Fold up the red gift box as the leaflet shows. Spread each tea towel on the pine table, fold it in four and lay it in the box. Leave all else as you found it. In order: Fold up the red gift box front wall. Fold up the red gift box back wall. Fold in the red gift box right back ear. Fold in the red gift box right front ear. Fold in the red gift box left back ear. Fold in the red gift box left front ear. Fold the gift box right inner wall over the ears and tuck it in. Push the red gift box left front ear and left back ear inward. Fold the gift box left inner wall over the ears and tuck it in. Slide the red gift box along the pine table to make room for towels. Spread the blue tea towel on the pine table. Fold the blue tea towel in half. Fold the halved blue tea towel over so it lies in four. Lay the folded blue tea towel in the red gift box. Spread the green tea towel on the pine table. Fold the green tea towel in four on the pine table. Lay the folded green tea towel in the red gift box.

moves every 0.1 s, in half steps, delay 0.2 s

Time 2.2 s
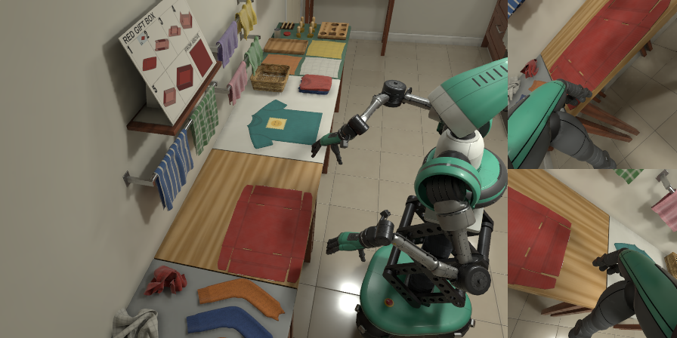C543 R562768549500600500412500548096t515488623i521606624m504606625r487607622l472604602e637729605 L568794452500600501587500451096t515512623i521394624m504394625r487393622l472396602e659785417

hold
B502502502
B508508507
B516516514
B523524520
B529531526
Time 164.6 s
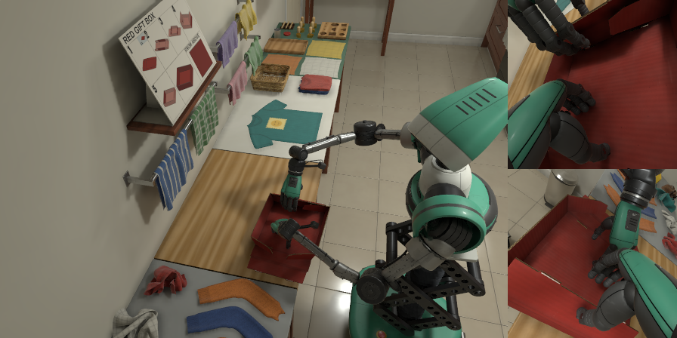C543 R527801518503599510466511407048t515515625i521578626m504578625r488579622l473581609e605757574 L515820489499600501518501402062t515492624i521414626m504417625r488415622l473416611e580785412

R492516494489500504500 Lt501490500
R494518495488500505500 Lt501492500
R494518495487500502500 Li500503500
R495518496487500502500 Lt500494500m500501500
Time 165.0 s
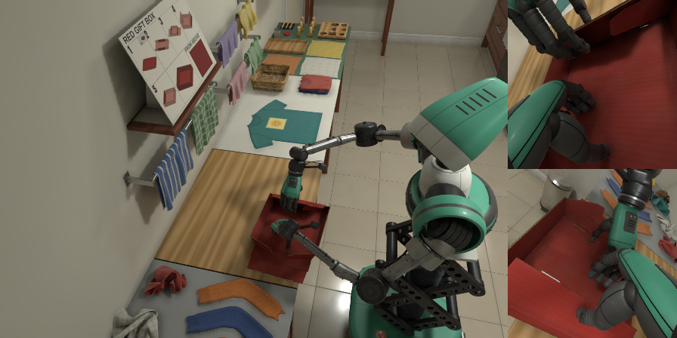C543 R527803517501600504465504406047t515516625i521578626m504578625r488579622l473581609e606759575 L515820488499600500518501402062t515491624i521413625m504416625r488415622l473416611e580785412

R496518499487498502500t500505499 Li500502500
R496520499486498504500 Lt500495500
R496522499486500504500 Lt500496500m500500501
R497522500490500502500
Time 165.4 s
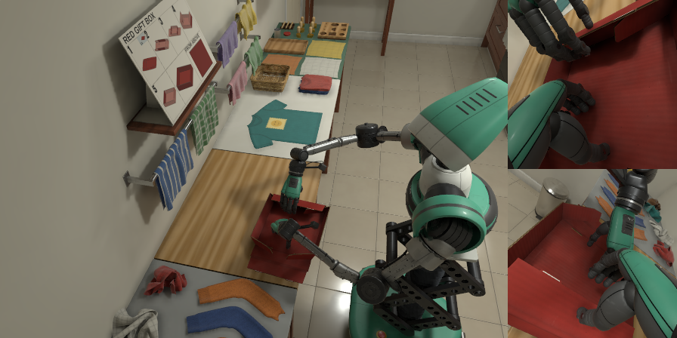C543 R526803516498600496466495406048t515515624i521578626m504578625r488579622l473581609e608761575 L515820488499600500518500402062t515491624i521413625m504416625r488415622l473415610e580785412

R497524500493500502500 Li500501500
L500534497t501497500
hold
hold
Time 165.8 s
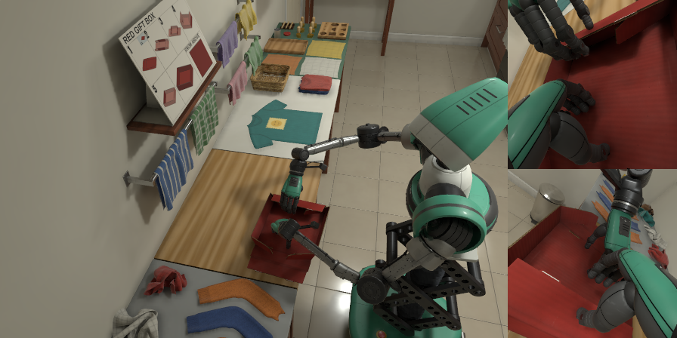C543 R526803516496600492465491407049t515515624i521578626m504578625r488579622l473581609e610763576 L515820489498600500518501402062t514492624i521413625m504417625r488415622l473415610e580785412

R497524500500498497500t500506501i500497500m500498501r500497500l500497500 Lt501497500
R499524504504500495500t500509501i500491500m500492501r500491500l500491500
R498522506507500495500t500512501i500488500m500488500r500488500l500487500
R498522506507500495500t500512500i500488500m500487500r500488500l500488500 Lt500497501
R499520504507500495500t500512500i500494500m500494500r500494500l500495500
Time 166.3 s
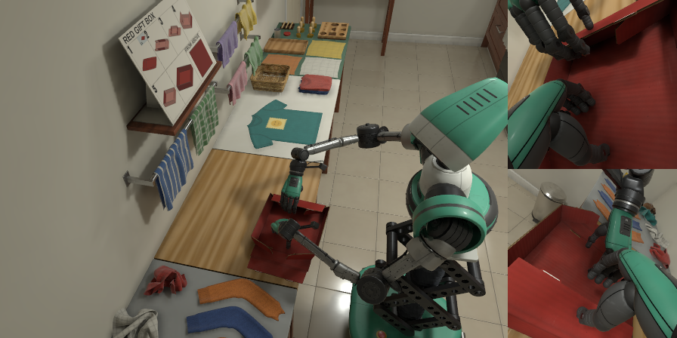C543 R526803517498600496465495406040t515518624i521573626m504574626r488573622l472575609e609761576 L515820489498600501518501402062t515492624i521414625m504417625r488415622l473415610e581785412

R499520504507500495500t500506500i500496500m500495500r500496500l500497500
R498518506507498495500t500507499 Lm500499500
R498520506507500495500t500506498i500497499m500497499
R499518507510500495500t501513497i500494498m500497499
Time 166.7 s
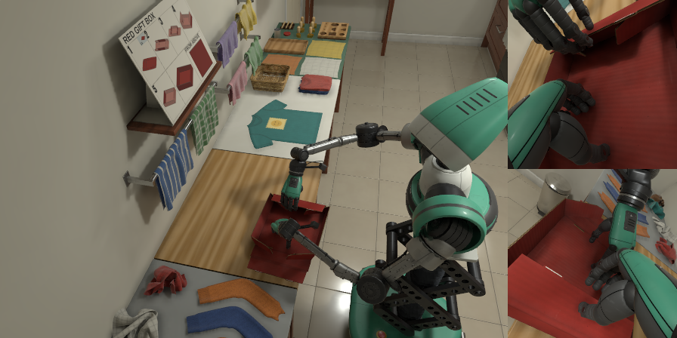C543 R527804518501600503465503406024t515525625i521564626m504564626r488564622l472566609e607760575 L515820489498600500518500402062t515492624i521414625m504417625r488415622l473415610e580785412

R499518507510500495500t501519495i500491497m500496498
R498516506510500495500t502522493i500490497m500495498
R497516503508500496500t502516495i500493498m500497499r500493500l500493500
R497516503505500497500t501511497i500495499l500492500
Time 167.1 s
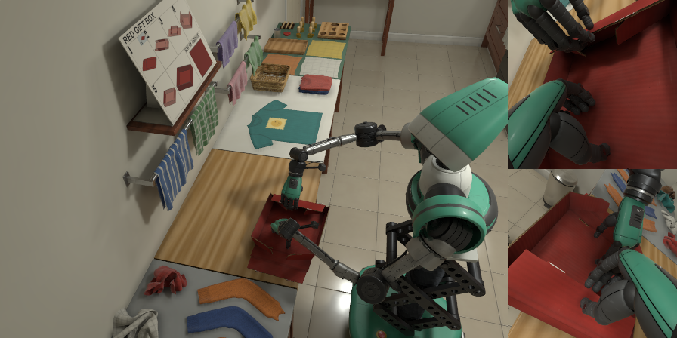C543 R527804519503599510465511407013t515532623i521559624m504560624r488563622l472566609e606758574 L515820489499600500518500402062t515492624i521414625m504417625r488415622l473415610e580785412

R499516504t501507498i500496499m500498500
R499518510500500497500t501504499i500497499m500499500r500497499
R501518514t501502500i500498500
R503520515503500497500t501500500i500499500m500501500
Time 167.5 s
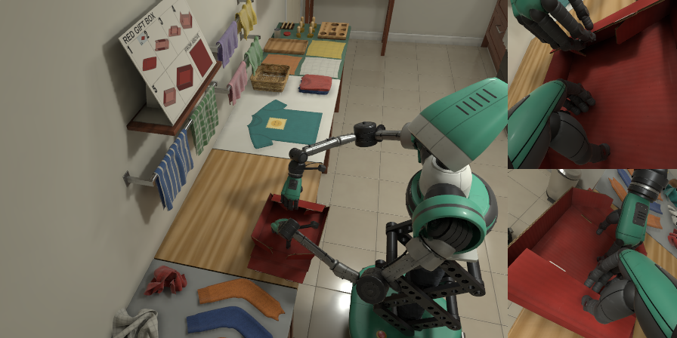C543 R528805519504599514466514407011t515534623i521559625m504560625r487559622l472558609e605758574 L515820489499600500518500402062t515492624i521413625m504417625r488415622l473415610e580785412

R503520515t500499501e506496508
R503520515t500498501i500499500r500498499
R503518515501500498500m500499500
R501518514r500499500l500499500 Lt500497500
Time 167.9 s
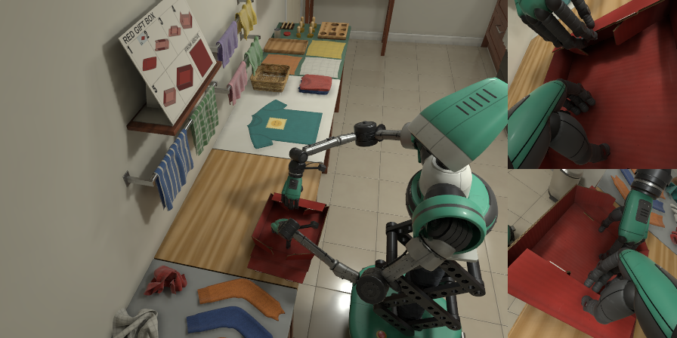C543 R528806522505599515466516407012t515533623i521560625m504561625r487558622l472558609e606757575 L515820489499600500518500402062t515492624i521413625m504417625r488415622l473415610e580785412

R500516513
R499516510500500497500i500502500m500502500r500506500l500508500
hold
R498514506
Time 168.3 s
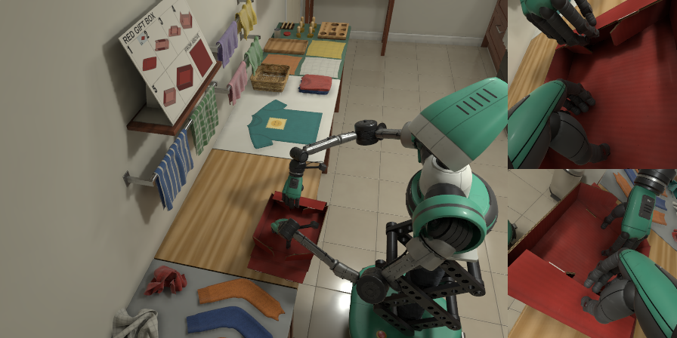C543 R529806524505599516466517407013t515532624i521559625m504560625r487557622l472557609e606757576 L515820489499600500518500402062t515492624i521413625m504417625r488415622l473415610e580785412

Rt500498501i500502500m500501500
Lt500498501
L501534496
hold
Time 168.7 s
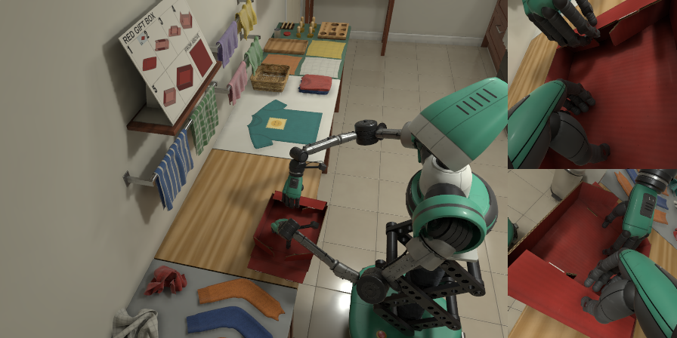C543 R529807524506598516467517407016t515531624i521562625m504562625r487563622l472565609e606757576 L515820489499600500518500402062t515492624i521413625m504417624r488415622l473415610e580785412

R494504500
hold
hold
hold
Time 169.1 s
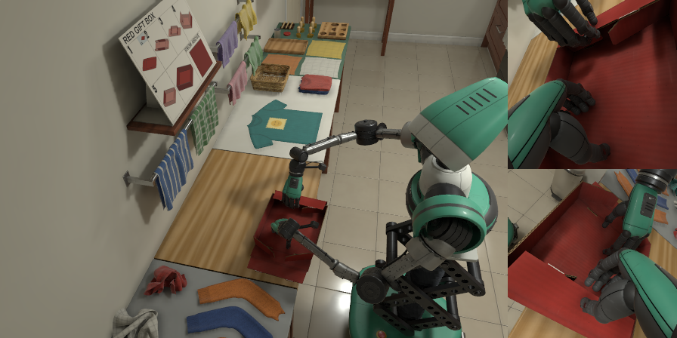C543 R529806524506598516467517407018t515530625i521563625m504562625r487563622l472565609e606757576 L515820489499600500518500402062t515492624i521414625m504417625r488415622l473415610e580785412

Rt500501500
Lt500497500
R497508503490500502500 Lt501492500i500503501m500500501
R498508506478500508500t500502500
R498508509470500511500 Lt501493500
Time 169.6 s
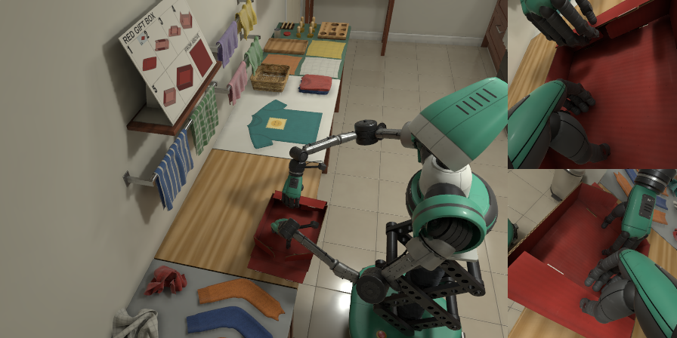C543 R529806524506599516467517407018t515529625i521563625m504562625r487563622l472565609e607757576 L515820489499600500518500402062t515492624i521413625m504417625r488415622l473415610e580785412

R498508509466500513500 Li500503500
R499510507464500512500
R499512507467500511500 Lt500494500
R498512506475500508500t500499500 Lt500495500i500502500l500498499
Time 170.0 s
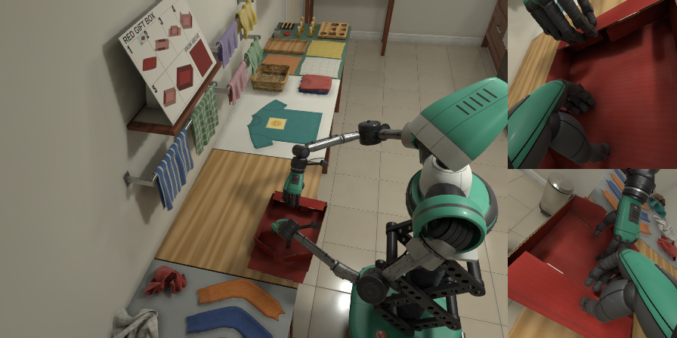C543 R529805524497600494466494406016t515532625i521563625m504562625r487563622l472565609e614763580 L515820488499600500518501402062t515492624i521413625m504417625r488415622l473415610e581785412

Lt500496500
Rt500496500 Li500501500
Lt500497500m500499500
Rt500497501i500499500r500499500l500499500
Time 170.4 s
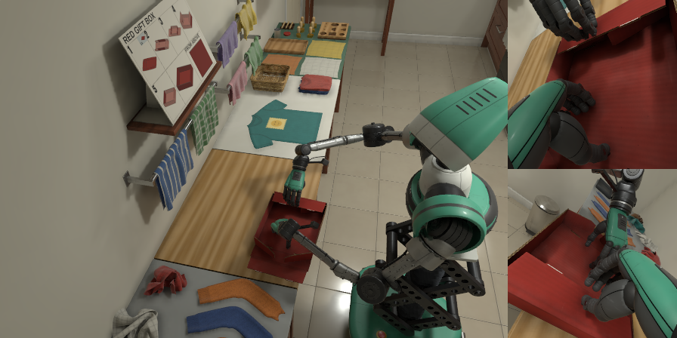C543 R529806524493598481467479408013t515534623i521563625m504562625r487563622l472565609e617765581 L515820489499600500518501402062t515492624i521414625m504417625r488415622l474416611e581785412

R498510506t500501501i500495500m500496500r500495500l500495500
R499512510
R500514513501500498500t500501501i500495500m500496500r500495500l501495500 Lt500498501i500501501
R499514510505500497500t500499501i500498500r500497500l501497500
R499512507512502495500t501507498i499494498m500497499
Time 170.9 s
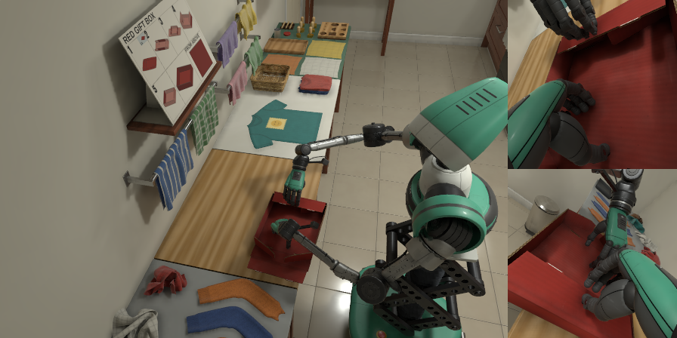C543 R529806525493598481467479408006t515538623i521558625m504559625r487559622l472561609e617765581 L515820489499600500518501402062t515492624i521413625m504417625r488415622l474416611e581785412

R497512503516500493500t502520491i499486494m500493497l500499500 Lt500496500i500501500
R496512502518500491500t504527485i499482492m500491496 Lt501493500i500502500m500501500
R496508499518500491500t503521489i499485494 Lt501491500i500504500
R496506499512500495500t502513494i498489496m500498499 Lt501492500i500503500
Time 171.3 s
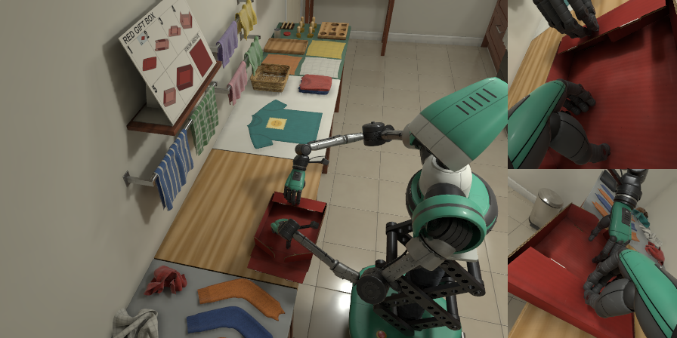C543 R530807526496599489466488407000t515547621i521554624m504554623r487557622l473559609e615763581 L515820489499600500518501402062t515492624i521414625m504416625r488415622l474416611e580785412

Rt500485506i497504502m500504503 Lt500493500
Rt501486506i499503502m500503503 Lt500495500i500502500
R495506503i500502501 Lt500496500
Ri499502500 Lm500500501
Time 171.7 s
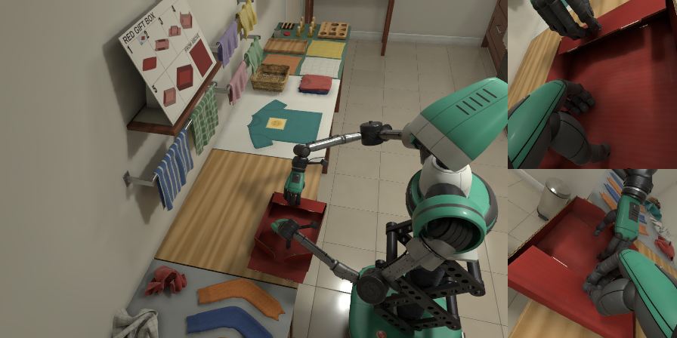C543 R530807526499600496466496406000t514548620i522554625m504554624r487557622l472559609e614762580 L515820488499600500518501402062t515492624i521413625m504416625r488415622l474416611e580785412

Rt500494502 Lt500497501i500501501
R497508503501500498500t500491502i499503500m500503500r500503500l500503500
R500510506504500498500t500483502i500508500m500508500r500508500l500508500
R502510507508500496500t501475501i500513500m500514499r501509500l499512500 L501534496i500501500
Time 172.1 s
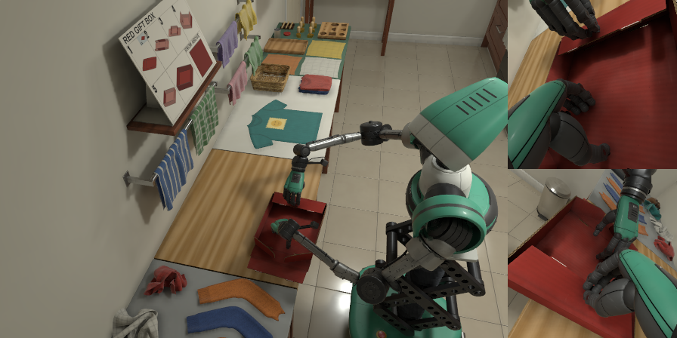C543 R530807526499600496466496406000t515542623i521556625m504556626r487557622l472559609e613762580 L515820489499600501518501402062t515492624i521414625m504416625r488415622l474416611e581785412

R501510508508500496500t501467500i500517500m500517500r501512500l499515500 Lt500493500i500503500m500501500
R501510508507500495500t502467499i500515500m500514500r500511500l500513500 Lt501490500i500504500m500502500
R499510507507500495500t501475498r500512500l501509500
R496506505508500496500
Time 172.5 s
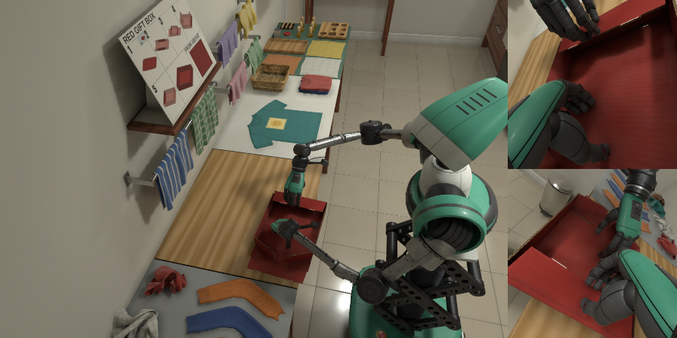C543 R530807527500600501466501406040t515517624i521571625m504572625r488568622l471573609e613761580 L515820489499600500518501402062t515492624i521414625m504416625r488415622l474416611e580785412

R497502503508500496500t503497500r500504500 Lt501491500m500501500
R497502503505500497500t502505501l500501500 Li500503500
R497504503503500497500t500509501 Lt500492500
R498504506t499512501
